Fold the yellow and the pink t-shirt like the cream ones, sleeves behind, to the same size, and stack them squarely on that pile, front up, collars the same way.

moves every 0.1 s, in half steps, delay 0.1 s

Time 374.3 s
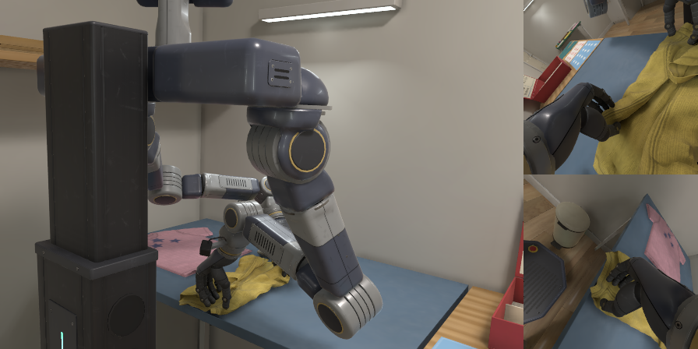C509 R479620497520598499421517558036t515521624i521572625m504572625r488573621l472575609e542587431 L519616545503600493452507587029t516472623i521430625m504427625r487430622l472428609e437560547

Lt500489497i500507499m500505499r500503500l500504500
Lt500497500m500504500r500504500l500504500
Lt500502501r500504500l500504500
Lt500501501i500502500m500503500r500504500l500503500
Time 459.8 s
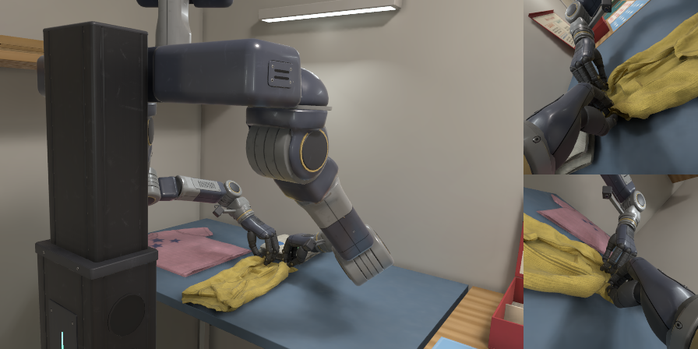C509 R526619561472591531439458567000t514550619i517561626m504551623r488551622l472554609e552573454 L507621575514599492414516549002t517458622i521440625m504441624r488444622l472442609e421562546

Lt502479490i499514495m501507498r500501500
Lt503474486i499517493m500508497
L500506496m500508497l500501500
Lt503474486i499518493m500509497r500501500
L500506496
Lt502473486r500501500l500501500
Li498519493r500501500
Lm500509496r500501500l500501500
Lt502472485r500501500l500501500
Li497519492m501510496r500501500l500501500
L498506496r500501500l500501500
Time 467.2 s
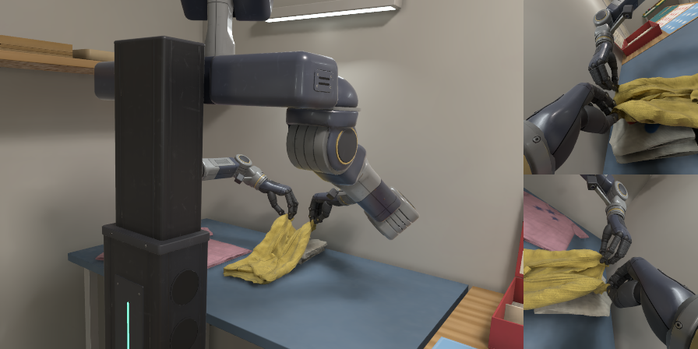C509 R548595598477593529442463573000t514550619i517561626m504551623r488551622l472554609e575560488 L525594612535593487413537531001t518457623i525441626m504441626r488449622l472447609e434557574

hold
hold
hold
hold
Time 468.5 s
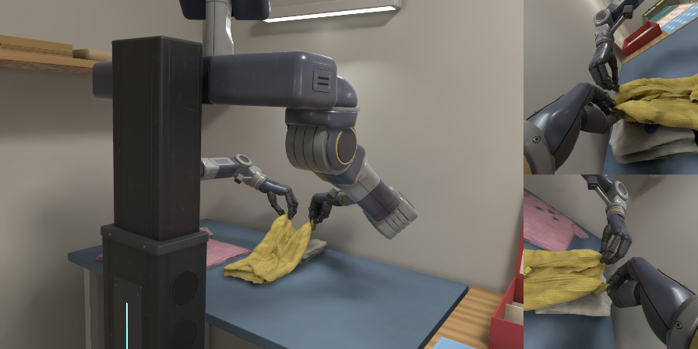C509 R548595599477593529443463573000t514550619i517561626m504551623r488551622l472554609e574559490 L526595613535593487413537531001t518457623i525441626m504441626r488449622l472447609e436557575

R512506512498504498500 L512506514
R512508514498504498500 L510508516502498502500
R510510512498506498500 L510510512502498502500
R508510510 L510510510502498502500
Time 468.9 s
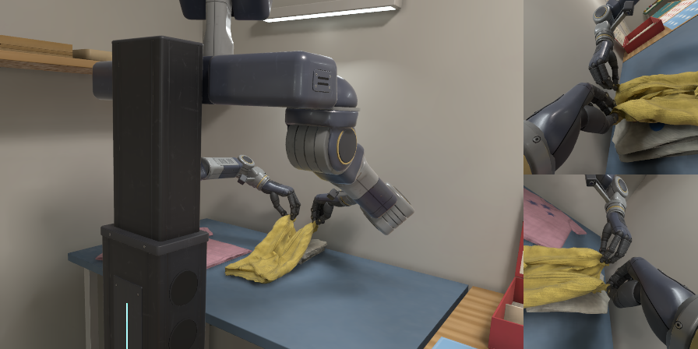C509 R551597602479594528445465576000t514550619i517561626m504551623r488551622l472554609e572557493 L528597617533594488412535530001t518457623i525441626m504441626r488449622l472447609e440555576

R508512506498504498500 L508512506502498504500
R506514504498504498500 L504514504502498504500
R504516502498502498500 L502516502
R502518500498502498500 L502518502502500502500
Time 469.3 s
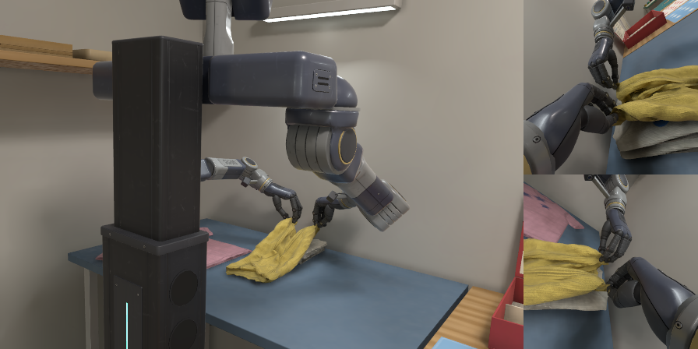C509 R552601604481594527446467578000t514550619i517561626m504551623r488551622l472554609e570557495 L529600619531594490410533529001t518457623i525441626m504441626r488449622l472447609e443555576

R502520500498502498500 L504522500502500504500
R502522500498500498500 L504522498502500504500
R502520498498500498500 L502522498502500504500
R500516498498502498500 L500518498
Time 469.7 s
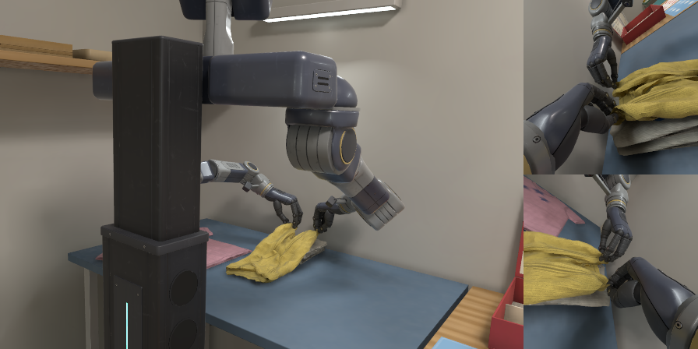C509 R553606605483595525446469579000t514550619i517561626m504551623r488551622l472554609e568557497 L530605620529595491410530530001t518457623i525441626m504441626r488449622l472447609e446555576

R498514496498502498500 L500514498500500502500
R500508496
L500500496
hold
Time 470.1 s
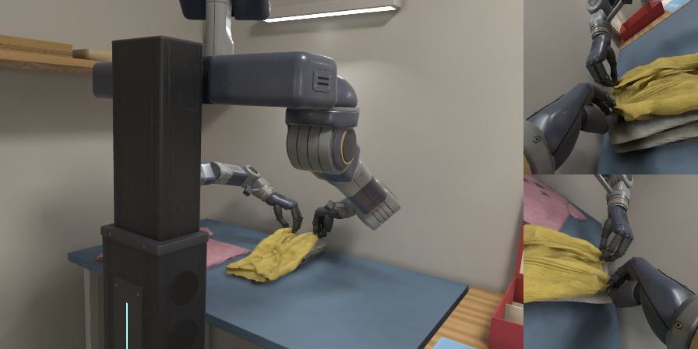C509 R553609605484596524447471579000t514550619i517561626m504551623r488551622l472554609e567557497 L530608620528596491409529530001t518457623i525441626m504441626r488449622l472447609e447556576

hold
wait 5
R500500496498500500500 L500500498502500502500
R500502496496500498500 L498502500502500504500
R500502498496502498500 L496502502502500504500
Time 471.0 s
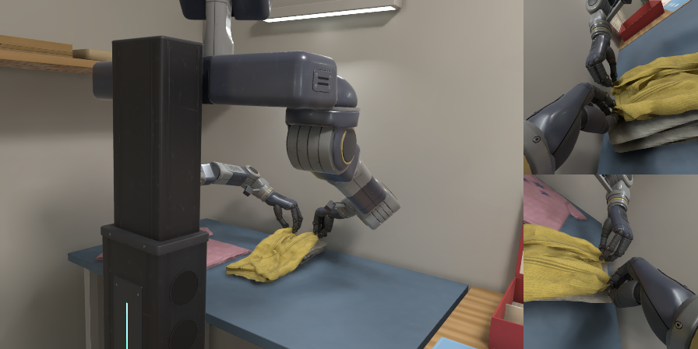C509 R553609605484596523447472580000t514550619i517561626m504551623r488551622l472554609e567556498 L530609620527596491409528530001t518457623i525441626m504441626r488449622l472447609e447555576

R500502498496502498500 L496502502502498504500
R500502496496502498500 L498504500502498504500
R502502496t505520489i503478491 L498502500502500504500
R502500496500500498500t504512494i503482493m501499499r500502500l500502500 Lt501479490i495516494m500509496r500498500l500498500
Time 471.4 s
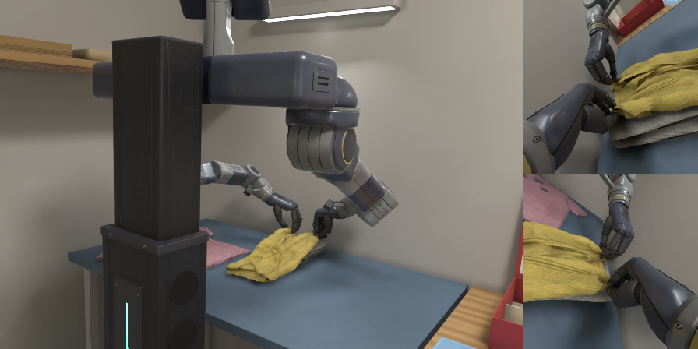C509 R553610605486597520447475581000t514550619i517561626m504551623r488551622l472554609e566555499 L529610622524597493408525530001t518457623i525441626m504441626r488449622l472447609e448555576

Rt502496501i503492497m500505501r500507500l500506500 Lt498496498i496506498m500503498r500493500l500494500
Rt500485505i502499500m500509503r500508500l501506500 Lt498508501i497499499m500499499r500492500l500492500
Rt499482505i501500500m500509503r500508500l501506500 Lt498510502i498498500m500498500r500492500
Rt500483504i501501500l500505500 Lt498510502i499498500l500495500
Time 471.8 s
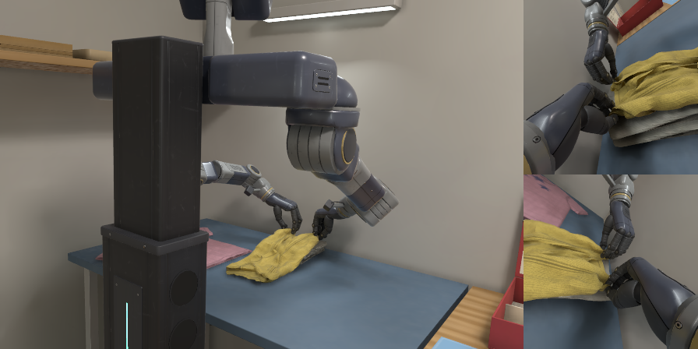C509 R553610605487597520447476581001t515542622i521559625m504557624r488558622l473559609e566555499 L529610622523597493408524530005t516461623i522441625m504441625r488442621l472441609e448555576

Rt500493501r500502500 Lt499506501
hold
Rt500499500i500503500m500502500r500502500l500503500 Lt500504500i500498500m500498500r500498500l500497500
hold
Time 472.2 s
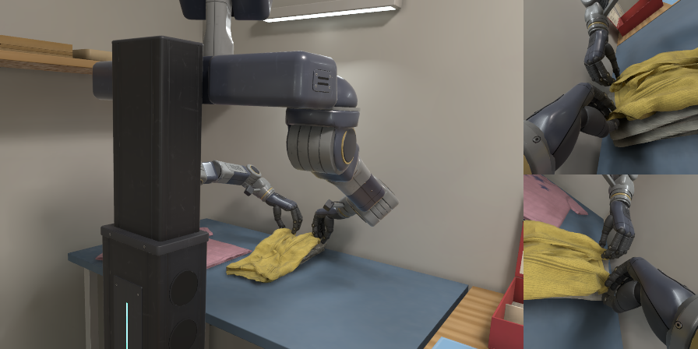C509 R553610605487597520447476581015t515531624i521561625m504561625r488561622l472564609e566555499 L529610622523597493408524530014t515468624i521439625m504439626r488438621l472437609e448555577

R500496496
hold
Rt500498500i500502500m500503500r500503500l500502500 Lt500504500i500498500m500497500r500497500l500498500
L500496496
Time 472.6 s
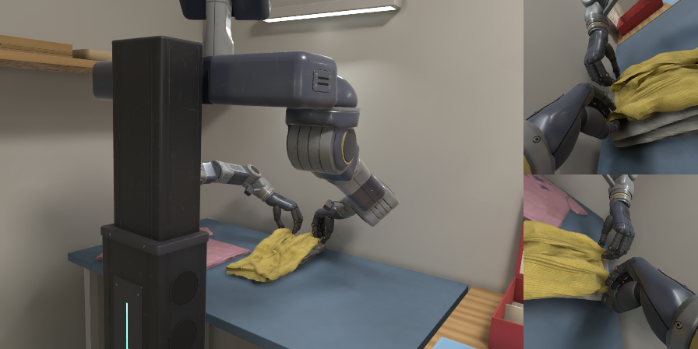C509 R553610605487597520447476581018t515530624i521563625m504563625r488564622l472566609e567555499 L529610622523597493408524530018t515471624i521437626m504437626r488436621l472434609e448555577

R498496496r500502500 Li500498500r500498500
Lt500501500
R500498496t500498500i500502500m500502500r500502500l500503500 Lt500502500i500497500m500498500r500498500l500497500
hold
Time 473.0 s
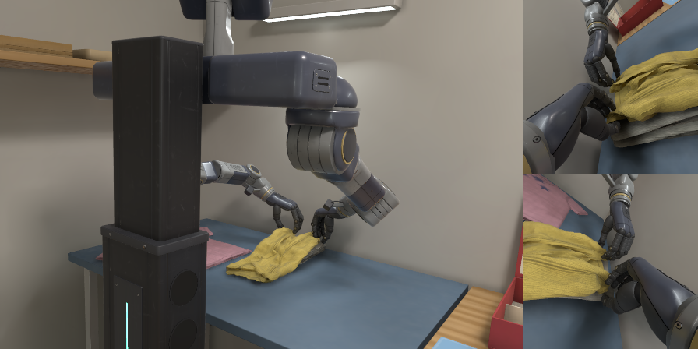C509 R553610605487597520447476581022t515528624i521565625m504566625r488566622l472568609e567555499 L529610622523597493408524530023t515473624i521435626m504435626r488434621l472432609e448555577

R500496496t500498500i500502500l500502500 L500496496t501501500
hold
Rt500497500i500503500m500503500r500502500l500502500 Lt500502500i500498500m500497500r500497500l500498500
hold
R498496496m500502500r500502500 Lr500498500
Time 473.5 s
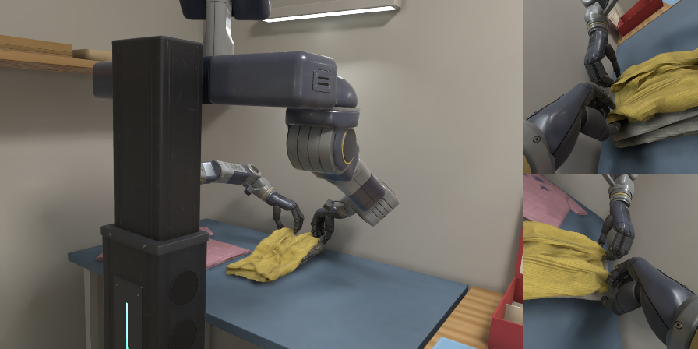C509 R553609605487597520447476581029t515525624i521569625m504569625r487569622l472571609e567555499 L529609622523597493408524530029t515475624i521431626m504431626r487430622l472429609e448555577

hold
R500496496 L498496498
R500490496 L498490498
R500482496 L500482496
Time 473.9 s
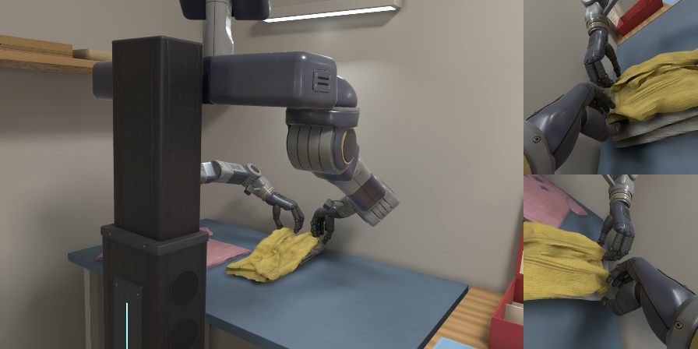C509 R553608605487597520447476581030t515524624i521569625m504570625r487570622l472571609e567555499 L529608622523597493408524530030t515476624i521431626m504430626r487430622l472429609e447554577

R500474496 L500474496e496486508
R500468496 L500468496
R498466496498504500500 L500468496500498502500
R498470494498506500500e516488494 L498472494500494502500
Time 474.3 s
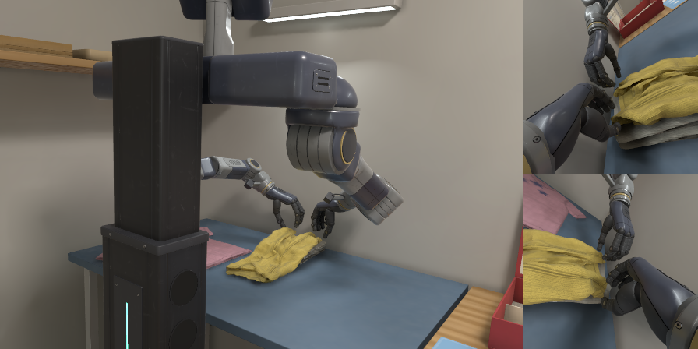C509 R553602605487597520448476582030t515524624i521569625m504570625r487570622l472572609e570554498 L529603622523597493407524529030t515476624i521431626m504430626r487430622l472428609e445552578

R498472488500508500500 L494472492500492502500
R496474482498512498500 L488472490500490502500
R492476476498512498500 L484474486502488502500
R490476470498512500500 L480476482502488502500
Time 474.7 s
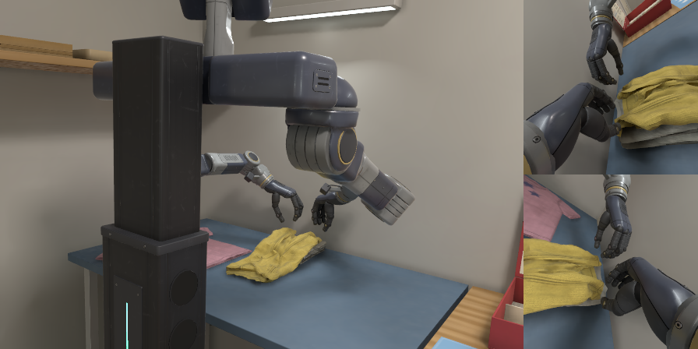C509 R553597602490597520454478586030t515524624i521569625m504570625r487570622l472572609e575554493 L527597620521598495405522522030t515476624i521431626m504430626r487430622l472428609e437553577

R490478466498512500500 L476478482500490502500
R490482466498512500500 L474480482500490502500
R492486470498510500500 L478484484500492500500e466498492
R494490476500506500500 L484490486500494500500
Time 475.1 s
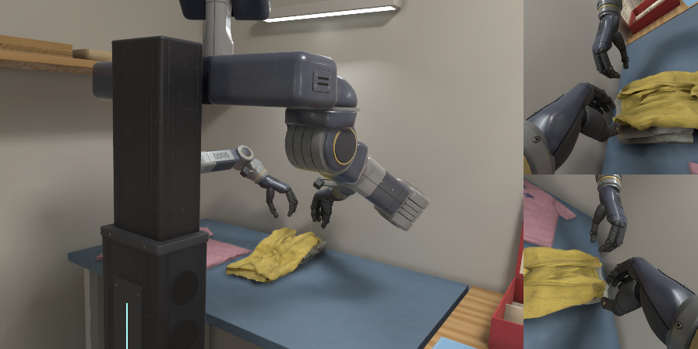C509 R551593595492598519462479590030t515524624i521569625m504570625r487570622l472572609e581554486 L521593617521598497403521515030t515476624i521431626m504430626r487430622l472428609e428553575

R496496486 L492494492
hold
hold
L500498498
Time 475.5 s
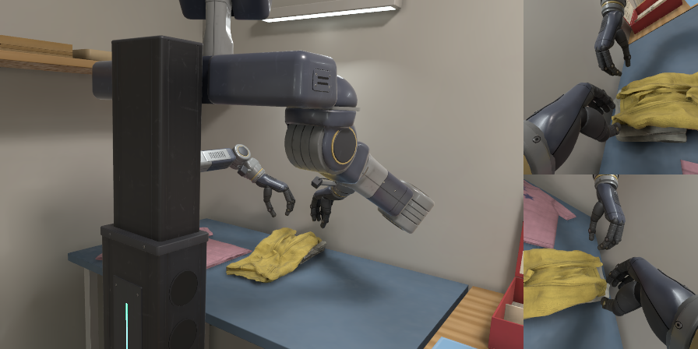C509 R550593594492598520463479591030t515524624i521569625m504570625r487570622l472572609e581555485 L520593616521598497403521514030t515476624i521431626m504430626r487430622l472428609e426553574

hold
hold
L498496498
hold
L500498498
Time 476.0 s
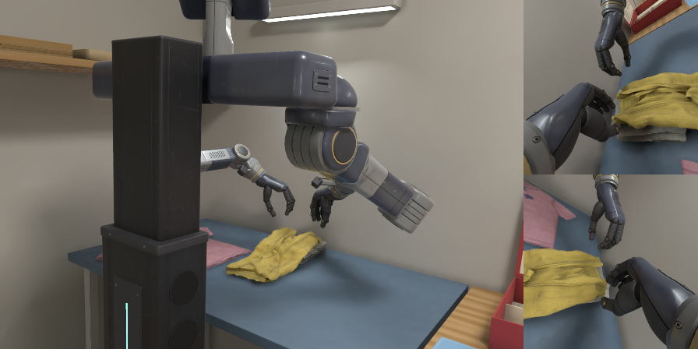C509 R550593594492598520463479590030t515524624i521569625m504570625r487570622l472572609e581555485 L520592616521598497403521514030t515476624i521431626m504430626r487430622l472428609e426553574

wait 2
R498498492500502500500t500496500i500504500m500504500r500504500l500504500 L496498492500498500500t500504500i500496500m500496500r500496500l500496500
R496498486498504500500 L492498488500496500500
R492498478498506500500e510500488 L488498482498494502500
R490498472500506502500e512502482 L484498476498494502500
